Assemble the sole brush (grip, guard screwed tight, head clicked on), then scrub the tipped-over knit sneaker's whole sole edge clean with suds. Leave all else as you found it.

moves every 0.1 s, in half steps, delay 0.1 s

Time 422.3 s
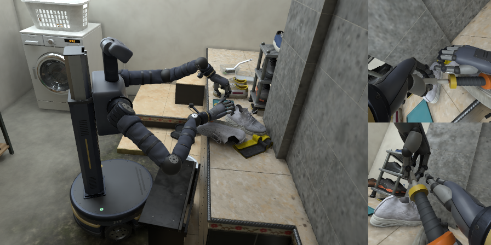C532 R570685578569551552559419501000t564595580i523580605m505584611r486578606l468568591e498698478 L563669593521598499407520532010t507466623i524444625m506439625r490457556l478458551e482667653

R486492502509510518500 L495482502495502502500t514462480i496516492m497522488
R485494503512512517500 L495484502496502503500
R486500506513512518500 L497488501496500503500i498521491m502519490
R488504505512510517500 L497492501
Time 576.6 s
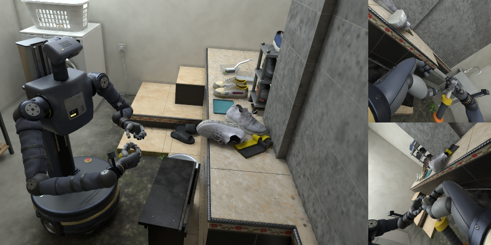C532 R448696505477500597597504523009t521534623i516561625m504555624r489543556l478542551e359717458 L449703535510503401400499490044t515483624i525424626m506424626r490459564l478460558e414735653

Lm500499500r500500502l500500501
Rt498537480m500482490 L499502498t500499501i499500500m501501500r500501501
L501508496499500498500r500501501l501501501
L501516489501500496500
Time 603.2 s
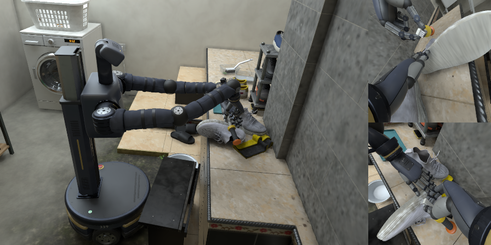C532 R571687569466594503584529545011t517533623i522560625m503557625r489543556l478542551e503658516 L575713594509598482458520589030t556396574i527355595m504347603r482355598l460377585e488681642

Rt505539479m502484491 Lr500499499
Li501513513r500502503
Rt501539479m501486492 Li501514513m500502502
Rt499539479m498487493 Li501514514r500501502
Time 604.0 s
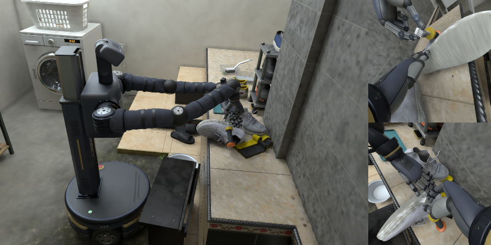C532 R571687569467594503584529545011t517533623i522560625m508559626r489543556l478542551e503658516 L575713594508598482458520589030t556396574i527355595m504346602r482355597l460377585e488680642

Rt502538480m497482490 Lm500501500
hold
Li501516515m500502501
Ri498477489m500480489 Lm500502502
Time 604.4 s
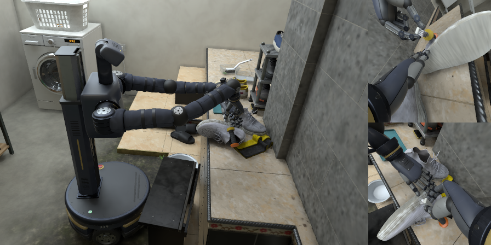C532 R571687569466594503584529545011t514533623i522559625m505560626r489543556l478542551e503658516 L575713594508598482458520589030t556396574i527355595m504347601r482355597l460377585e488680642

Li501517516m500503503
Rm502479488
Rt504538480m505479488
Rt503538480m504481489 Lt499500500i501517516
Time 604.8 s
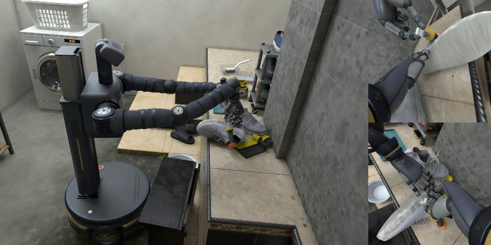C532 R571687569467594503584529545011t515533623i521559625m504558625r489543556l478542551e503658516 L575713594508598482458520589029t556396574i527356596m504348602r482355597l460377585e488680642

R501502502500498500500t502538480m500484493 Lm500502503
R502502501 Li501518516
R502498494
R500492485t501538480i498476489m498486493 Lm500501501
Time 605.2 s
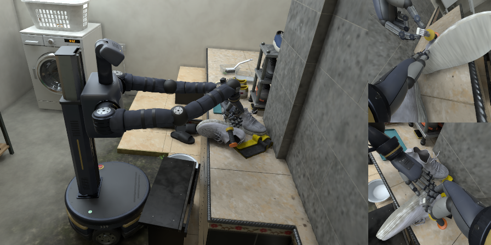C532 R571687569467594502584529546010t514533623i522560625m507558625r489543556l478542551e503658516 L575713594508598482458520589029t555396574i527356596m504348603r482355597l460377585e488680642

R499486473 Lt499499500m500500501
R499482460e498492462 Lm500499500
R498482448507490496500t506535482m499482491e499500439 Lt500499500
R497490439513478491500t511533484m499480490 Lm500503503
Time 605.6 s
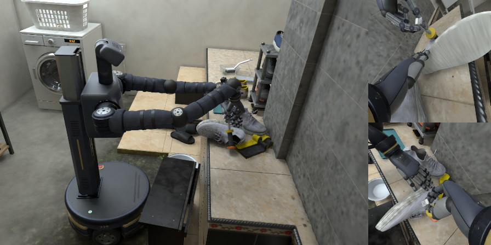C532 R570683562467594502584528547006t503538620i521558625m505560626r489543556l478542551e503657510 L575713594508598482458520589029t555396574i527356596m504347603r482355597l460377585e488680642

R493502436515472490500t517529486m500480489 Lt499500500m500504504
R492506435516470488500t517522489i499487494m499483490 Lt498499500m500503502
R494510434518470488500t514520490i500499501 Lt501501500m500499499
R494510434517472490500t510487509i504518510m498497501r501497510l501497509 Lm500498498
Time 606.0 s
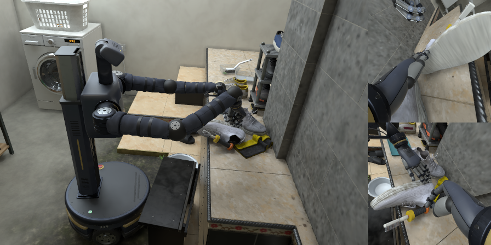C532 R569683548475597507574514566000t505552616i520537616m507555625r489543556l478542551e502663493 L575713594508598482458520589028t555396574i527357597m504348604r482355597l460377585e488680642

R493510436515472490500t510490508i504514509m499495500 Lm500498498
R493508436516470488500t510492507 Lt499500500m500500499
R496506457510480493500t506510497i499497499m499491495r500500502l500500501 Lt502501500
R501504484t505529486i496487494m499485491r500500497l501500498 Lt503501500
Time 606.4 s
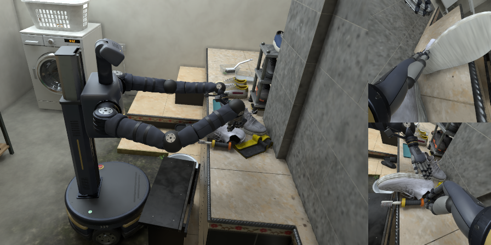C532 R568684534481597515559499581000t514542624i524551625m506552626r490540565l479539560e498670481 L575713594508598482458520589030t555396574i527356597m504347602r482355597l460377585e488680642

Rt505531483i496485493m499484490
R502502501500500500500t504521490i498489496m500488494l501501497 L502502501500500500500t503501500
R502502501t503511495i500494498m501493497r500500497 L502502501t498499500i501518516
Rt501502498i501499499m499498499l500500497 Lt500499500
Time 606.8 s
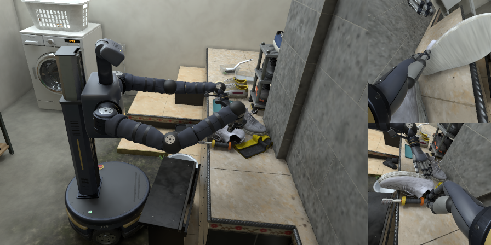C532 R568685533481597515558499582000t515546623i523551625m508551625r491540562l479539557e498670480 L576712594509597479458523588028t559398574i527362602m504347602r482355597l460377585e488681643

Rt500499500i501500500m497499500r500500497l500500498 Lt497499500i501514511
Rt501500499r500500497l500500498
Rr499501499 Lt500500501i500512510
Rt501498501i501505502m500501500l500501499 Lt498499500i500511509
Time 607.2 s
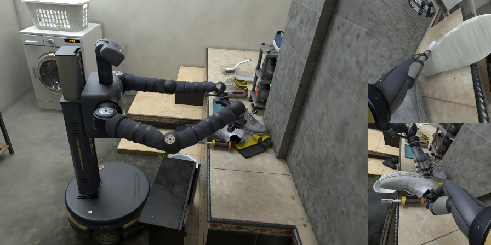C532 R568685534481597515558499582000t515543623i524551625m505551626r491540559l479540554e498670480 L576712593509597479458523588027t557397574i527363603m504347602r482355597l460377585e488681643

Rt500484503i504526503m501511502r499500504l500500501 Lt499499500i500510508
Rt500450500i504553497m501546502r499506533l502497518 Li500509507
Rt498436491i498563486m500562493r495544555l499515545 Li501508507
Rt498442483i497552480m498561483r495582542l493558546 Lt499500500i501507506
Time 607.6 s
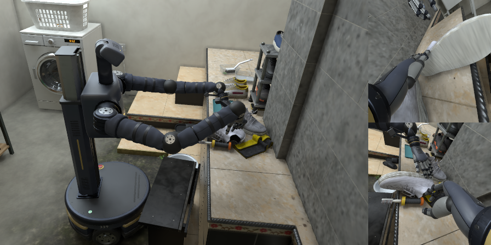C532 R568685534481597515558499582058t515512626i529590627m506580629r491540579l480536564e498670480 L576712593509597480458523588027t556396574i527362603m504347602r482355597l460377585e488681643

Rt500464482i494529483m498540480r497581512l490584513 Lt501500500i501506506
Rt501483488i496511491m498519487r503550490l492565489 Lt499500500i500506505
Ri497503496m500506494l498529483 Lt500500501i500506505
Rt501499499i498499501m500498501r502504499l500508492 Li500506505
